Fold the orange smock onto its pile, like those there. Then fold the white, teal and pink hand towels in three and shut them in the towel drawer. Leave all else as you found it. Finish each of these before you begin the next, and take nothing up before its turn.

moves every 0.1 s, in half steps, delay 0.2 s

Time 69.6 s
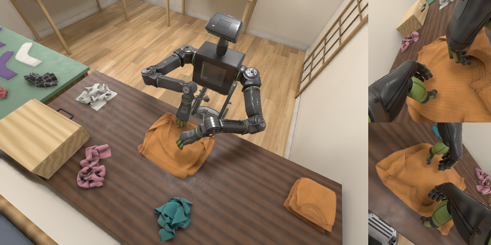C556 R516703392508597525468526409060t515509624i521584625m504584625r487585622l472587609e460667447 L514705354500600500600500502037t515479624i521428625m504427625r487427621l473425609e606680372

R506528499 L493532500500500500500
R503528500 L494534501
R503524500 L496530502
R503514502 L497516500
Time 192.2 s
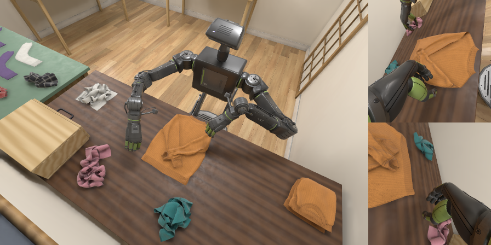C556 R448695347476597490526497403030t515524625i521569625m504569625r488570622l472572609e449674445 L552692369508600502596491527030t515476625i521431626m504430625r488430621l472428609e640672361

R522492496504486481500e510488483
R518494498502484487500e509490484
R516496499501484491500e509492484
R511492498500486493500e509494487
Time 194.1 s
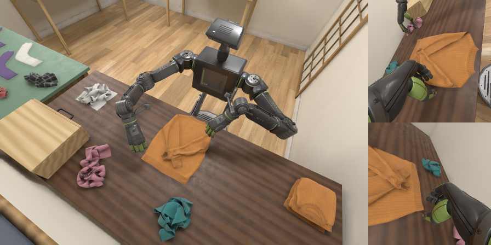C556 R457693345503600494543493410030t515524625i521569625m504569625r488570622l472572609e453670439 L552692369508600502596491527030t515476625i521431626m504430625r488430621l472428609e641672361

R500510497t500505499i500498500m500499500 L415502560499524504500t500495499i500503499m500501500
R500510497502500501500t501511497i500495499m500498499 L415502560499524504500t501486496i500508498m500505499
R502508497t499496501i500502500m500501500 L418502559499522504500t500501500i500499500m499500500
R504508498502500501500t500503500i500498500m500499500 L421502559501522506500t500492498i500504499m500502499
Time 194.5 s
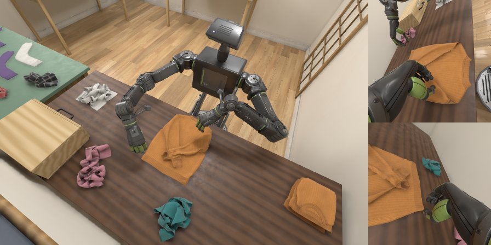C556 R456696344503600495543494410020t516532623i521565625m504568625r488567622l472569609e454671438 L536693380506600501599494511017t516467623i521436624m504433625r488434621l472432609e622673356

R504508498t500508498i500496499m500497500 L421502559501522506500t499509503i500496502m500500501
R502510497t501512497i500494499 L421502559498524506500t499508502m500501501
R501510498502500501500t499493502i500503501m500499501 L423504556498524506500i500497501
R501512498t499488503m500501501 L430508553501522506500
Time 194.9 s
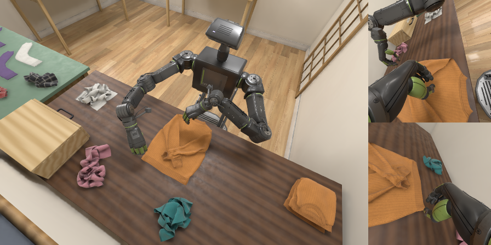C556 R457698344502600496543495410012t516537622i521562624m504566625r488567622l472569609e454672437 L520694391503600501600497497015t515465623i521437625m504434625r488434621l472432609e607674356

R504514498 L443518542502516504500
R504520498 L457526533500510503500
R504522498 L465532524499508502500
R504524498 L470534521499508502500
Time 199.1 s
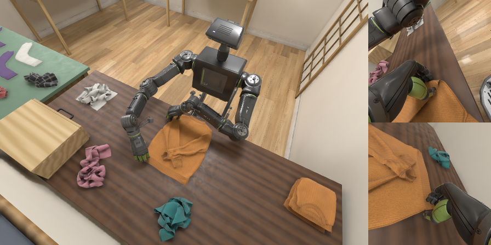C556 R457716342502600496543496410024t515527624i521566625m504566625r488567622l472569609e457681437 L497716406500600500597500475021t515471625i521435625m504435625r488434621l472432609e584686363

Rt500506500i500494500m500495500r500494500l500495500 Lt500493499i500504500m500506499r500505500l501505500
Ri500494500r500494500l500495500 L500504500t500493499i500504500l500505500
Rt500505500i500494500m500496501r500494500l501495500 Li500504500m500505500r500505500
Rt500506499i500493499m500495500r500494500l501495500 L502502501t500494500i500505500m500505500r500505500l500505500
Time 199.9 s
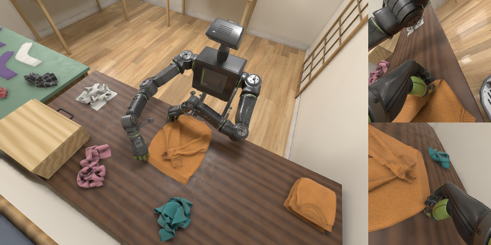C556 R458716341502600496543495410002t515537624i521553626m504555625r488552622l472556609e457681436 L497716406500600500597500475003t514463625i521445626m504446626r487446622l472445609e584686363

Rt501507500i500495499m500495500r500498500l500495500 L502504501i500507499m500506499r500505500
Rt501505500m500495500 Lt501486496i500507498m501505498r500504500
Rt501512496i499494498m500498499 L502504501t503469488i499514494m501508496
Rt503529487i498486494m501492496 Lt506455477i497522489m502512493
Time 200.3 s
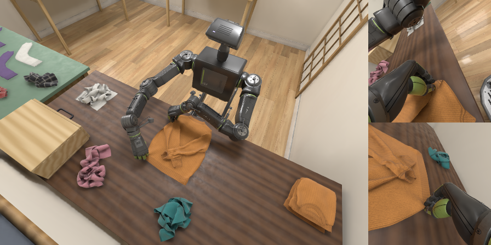C556 R458715341502600496543495410000t515539626i522551626m504551626r488547621l472550609e457681436 L497716406500600500597500475000t514464626i521448626m503450627r487451622l472451609e584686363

Rt506542476i497479489m501488493 Lt507453472i496524487m502514491
Rt506544473i496478488m501487493 Lt506455473m502513492
Lt506455474i496527487
hold
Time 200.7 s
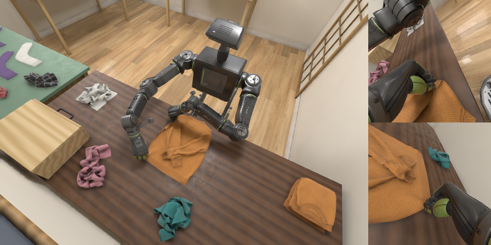C556 R458716341502600496543495410000t515542625i522547624m505551626r488547621l472548609e457681437 L497716406500600500597500475000t515459625i522447626m502452625r487453622l472451609e584686363

R500504503
R500504503t508533479 Li496528486
hold
hold
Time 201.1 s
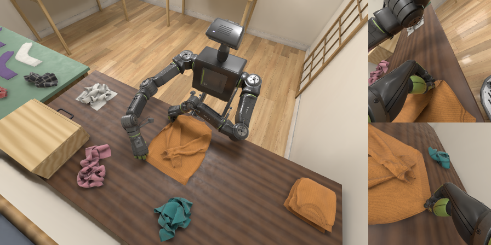C556 R458716342502600496543496410000t513551621i521545624m503550625r488547621l472548609e457681437 L497716406500600500597500475000t516458625i522446627m505451626r487453622l472451609e584686363

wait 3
R502494501 L506494502
R504484498 L509484501
R506476495m502487493 L510478500
R508472496502500501500 L511476498502498501500
R513474495 L514478498
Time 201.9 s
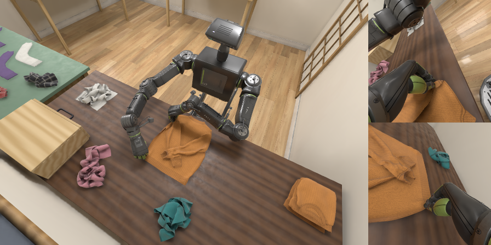C556 R458714341502600496543496410000t513551622i522545624m503550625r488547621l472548609e457679436 L498714406500600500597500475000t516458625i523446627m505450626r487453622l472451609e585685363

R516478492 L516480494500500503500
R519482491t502492503i499503501m500500499r500502500l500501500 L517482493501500506500
R520482490i499505502r500504500l500504500 L517484493
R520482490 L517486493502500504500
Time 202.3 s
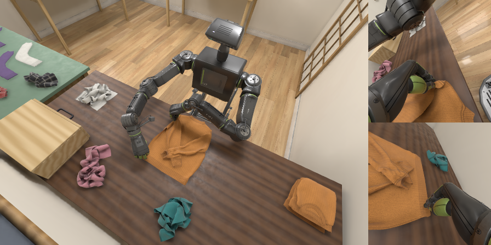C556 R460709340501600497543497410000t513551622i522546624m504551626r488547621l472548609e458677434 L500710405498600501597502476000t516458625i523446627m505450626r487453622l472451609e588684361

R520484490t504514494i498491496m501493497 L517484493501502506500
R519486491t503509495i500494497m500495498 L519486494501500506500
R517486493t503505497i501496499m500496499 L517486493
R512488497t502500498i502500500m499497499 L511490495502500501500
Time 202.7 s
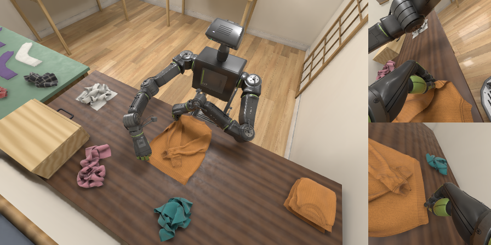C556 R464707337502600497543497410000t512550622i521548625m504552626r488551621l472552609e460675432 L503707404495600502597505475000t516458625i523446627m505450626r487453622l472451609e591684360

R506494499t501497500i501502501m500498499
Rt500495501i501503501m500499500 L502500501
Rt500497500
hold
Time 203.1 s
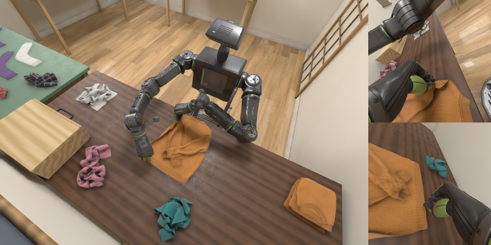C556 R466705336501600497543497410000t513549621i523547625m503551626r488551621l472552609e461674430 L505706403494600502597507476000t516458625i523446627m505450626r487453622l472451609e594684359

hold
R497498505t499495501i502505502m499502501r500502500l500502500
R491500509502500501500t499487502i502511504m498510502r500508501l500507501 L502498501499500502500
R490502510t499478502i503519503m499516501r500511500l499511500
R491500509502500501500t500479501i501518502m500515500r500515500l500513500
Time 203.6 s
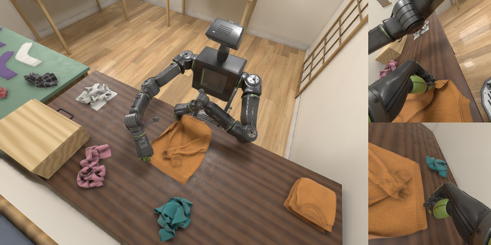C556 R465705336501600497543497410000t512547621i524549625m502552626r488552621l472553609e461674431 L505706403494600502597507476000t516458625i523446627m505450626r487453622l472451609e594684359

R491500509t501487501i499515501m501509499r500511500
R490500510502500501500i499509499m501505499l501508500
R490502510t502499501i499508499m501502499r500503500
R490502510502500501500i499505498m501501499
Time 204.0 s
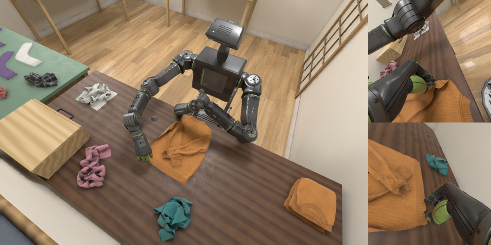C556 R463706338501600499543498410027t512525623i524565629m502568627r487567622l472567609e460675432 L505706403493600502597507476000t516458625i523446627m505450626r487453622l472451609e594684359

Ri498501498
Rl500501500
hold
hold
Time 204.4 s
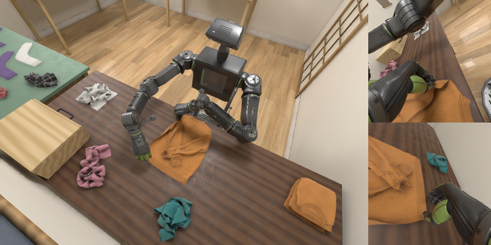C556 R461706340500600500543499410031t514524624i523571627m503569626r487569622l473570609e459675433 L505706403493600502597507476000t516458625i523446627m505450626r487453622l472451609e594684359

Rt501501501i499499499m501499500
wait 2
R500506510
R497516518502500501500
R495522521
R497520518
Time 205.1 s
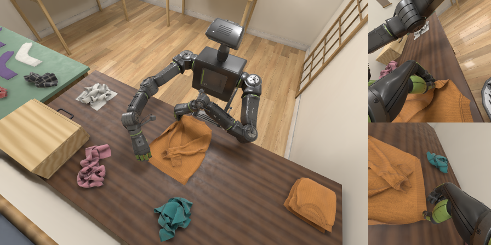C556 R461708341500600500543500410028t515525625i521568625m504568626r487569622l472571609e458676434 L505706402493600502597507476000t516458625i523446627m505450626r487453622l472451609e594684359

R499516512
R500514507
R500512503
R502512501
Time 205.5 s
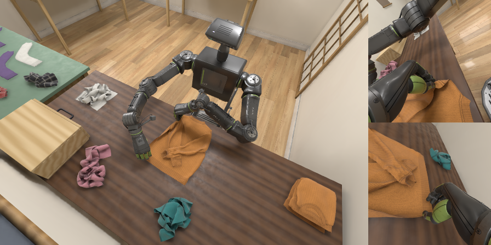C556 R460712344500600500543500410028t515525625i521568625m504568626r487569622l472571609e456679437 L505706403493600502597507476000t516458625i523446627m505450626r487453622l472451609e594684359

R502508501
hold
hold
hold
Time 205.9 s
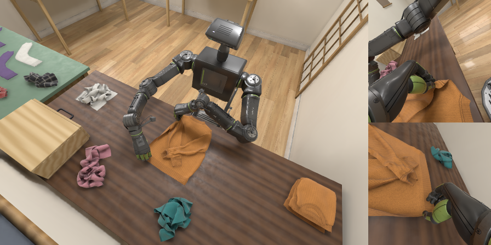C556 R460715344500600500543500410028t515525625i521568625m504568626r487569622l472571609e456681437 L505706403493600502597507476000t516458625i523446627m505450626r487453622l472451609e594684359

hold
R503498502
R503500502
R502504501
R502506501
R502504501
R502506501
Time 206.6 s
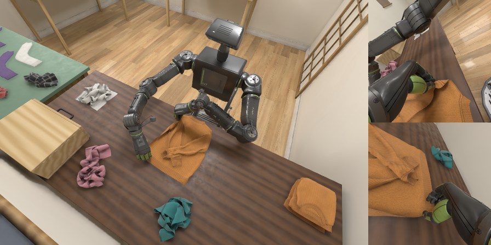C556 R460716344500600500543500410028t515525625i521568625m504568625r487569622l472571609e456681437 L505706403493600502597507476000t516458625i523446627m505450626r487453622l472451609e594684359

Rm500501500 L502498501
R502506501
hold
R502508501t501500500
Ri501501501m499502501
hold
Ri500502501
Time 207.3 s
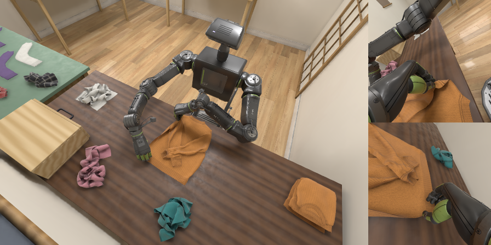C556 R460716344500600500543500410028t515525625i521567625m504568625r487569622l472571609e456681437 L505706403493600502597507476000t516458625i523446627m505450626r487453622l472451609e594684359

Rt501501499
hold
Rt500506500i500495500m500496500r500495500l500495500
R500506503t500503500
Rt499503500i500495500m501495500r500495500l500495500
Rt499504500i500494500m500495500r500495500l500495500
Ri500494500m500495500r500495500l500495500
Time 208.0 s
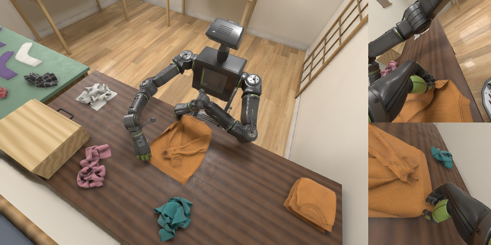C556 R460716343500600500543500410021t516528624i521564626m504565625r487565622l472567609e456681437 L505706403493600502597507476000t516458625i523446627m505450626r487453622l472451609e594684359

R499508504i500494499m500495500r500495500l500494500
Rt500504500i500493499m500495500r500495500l500494500
Rt500505500i500494500m500495500r500495500l500494500
Rm500495500r500495500l500494500
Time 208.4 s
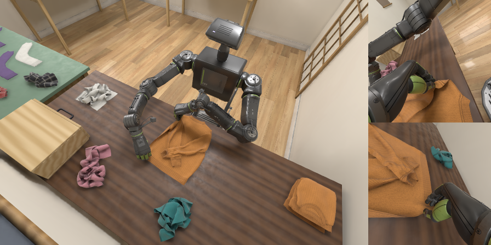C556 R460716344500600500543500410011t515532624i521557625m504558625r487558622l472560609e456681437 L506706403493600502597507476000t516458625i523446627m505450626r487453622l472451609e594684359

Rt500505500i500495500m500495500r500494500l500494500
R500508503t500506500i500493499m500495500r500494500l500494500
Rt500506500m500495500r500494500l501495500
Rt500507499i500494498m500495500r500495500
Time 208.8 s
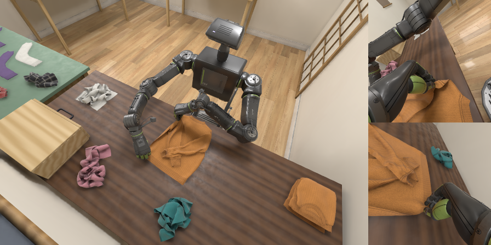C556 R460716343500600500543500410001t515536625i521552626m504552625r487552622l472552610e456681437 L506706403493600502597507476000t516458625i523446627m505450626r487453622l472451609e594684359

Rt500505499i500497499m500499500
R500506503t502521492i498488495m501495497
Rt504535483i497480491m501491495
Rt506545474i497474487m501488493
R500506503
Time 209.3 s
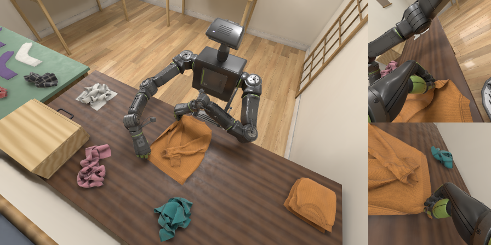C556 R460716344500600500543500410000t515538625i521551626m504550625r487547622l473549610e456681437 L505706403493600502597507476000t516458625i523446627m505450626r487453622l472451609e594684359

R500506503
hold
hold
hold
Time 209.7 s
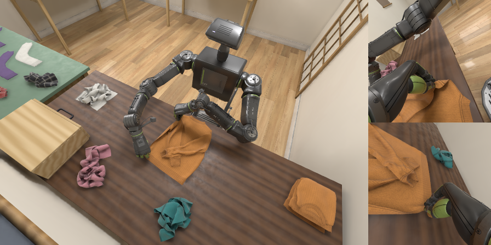C556 R460716344500600500543500410000t516539625i522550626m508550625r487547622l473549610e456681437 L505706403493600502597507476000t516458625i523446627m505450626r487453622l472451609e594684359

R500508503
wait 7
R503494500
R504490498
R505486496
R504482498
R505478496
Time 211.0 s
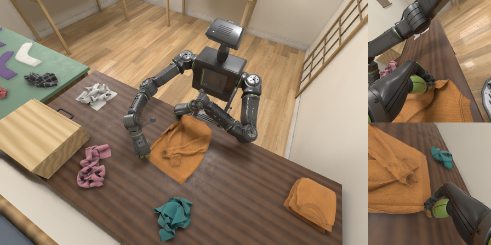C556 R460715343500600501543501410000t516540625i521550625m508550625r487547622l473549610e457681436 L505706402493600502597507476000t516458625i523446627m505450626r487453622l472451609e594684359

R506480495
R511480491
R515480486498500499500
R516480484497500498500
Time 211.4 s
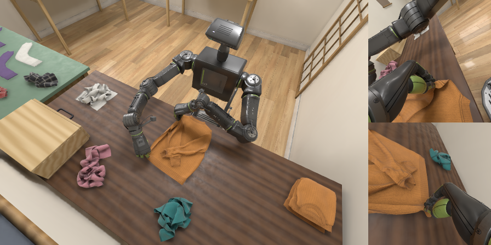C556 R461711342500600500543500410000t516540625i521550625m508550625r487547622l473549610e458678434 L505706403493600502597507476000t516458625i523446627m505450626r487453622l472451609e594684359

R516482484
R519480484497500500500
R518480486496500499500
R510488493
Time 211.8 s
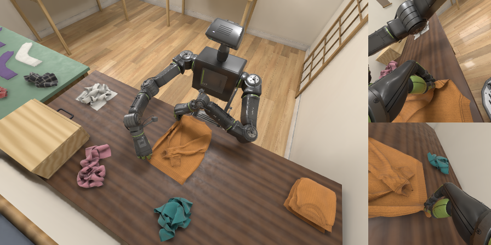C556 R465707338501600499543498410000t516540625i521550625m508550625r487547622l473549610e460676431 L505706403493600502597507476000t516458625i523446627m505450626r487453622l472451609e594684359

hold
hold
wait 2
R511498495 L510500497500500503500
R520498490 L520502492503500507500
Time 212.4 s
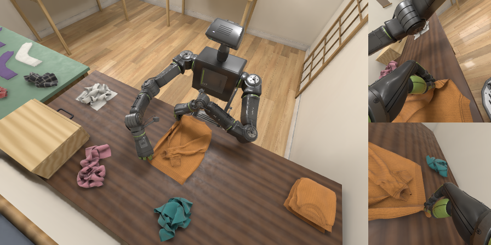C556 R466706337502600497543497410000t516540625i521550625m508550625r487547622l473549610e461676431 L505706403493600502597507476000t516458625i523446627m505450626r487453622l472451609e594684359

R527498487 L525502489503500510500
R527498487 L525502489500500510500
R524500487 L521502491501500508500
R523502489 L519502491501500508500
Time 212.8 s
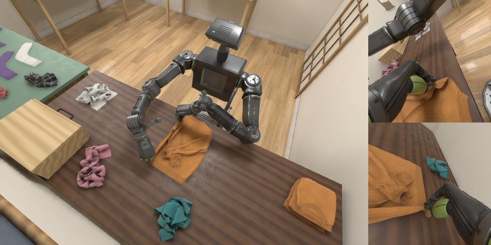C556 R470706334502600497543497410000t516540625i521550625m508550625r487547622l473549610e464675428 L509707401488599503596512476000t516458625i523446627m505450626r487453622l472451609e602687359

R521506491 L519508491501500508500
R519510494499498502500 L516510492503500507500
R516514494 L515512493503500507500
R516516494 L513512495501500506500
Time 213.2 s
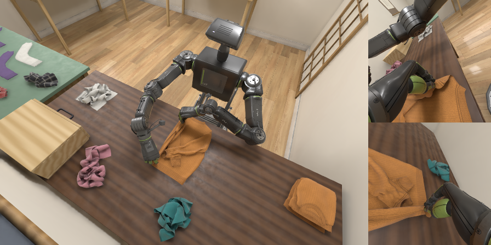C556 R474707332502600497543497410000t516540625i521550625m508550625r487547622l473549610e466676426 L513708398482598504595519476000t516458625i523446627m505450626r487453622l472451609e610690359

R516516494 L513512495501500506500
R515514496 L512512494501500506500
R510508497 L508508496
hold
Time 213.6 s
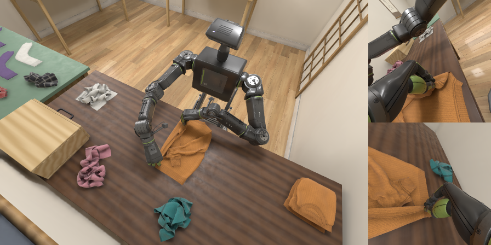C556 R478711330501600497544497410000t516540625i521550625m508550625r487547622l473549610e468678425 L515711397478597506594523476000t516458625i523446627m505450626r487453622l472451609e616693361

L500498503
hold
R500496503
hold
L499498502
